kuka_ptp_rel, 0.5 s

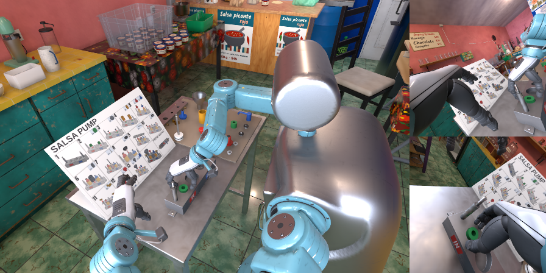R joints 97 14 -91 120 48 -88 87, 439 37 65, 0 0 -100, 95 32 0, 43, tips 15 17 124, 21 76 125, 4 73 125. L joints 62 78 -51 120 126 -28 -25, 488 193 175, 15 -62 -77, -64 53 -56, 96, tips 15 12 123, 21 -106 124, 4 -106 125. Torso joints 225. Base. Camera 153 509 730, 30 -71 -63, -93 -36 -3

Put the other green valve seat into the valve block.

R: PTP_REL {A1 8.04, A2 9.12, A3 9.88, A4 5.14, A5 13.51, A6 -3.34, A7 -5.76}
R: GRIP(39.1)
R: SET_thumb({thumb_x -0.3, thumb_y 2.0, thumb_z 0.3})
R: SET_index({index_x 0.7, index_y -2.3, index_z -0.1})
R: SET_middle({middle_x 0.0, middle_y 1.5, middle_z 0.2})
L: PTP_REL {A1 0.21, A2 0.01, A3 0.00, A4 0.08, A5 -0.19, A6 -0.05, A7 0.32}
SET_torso({t1 -0.8})
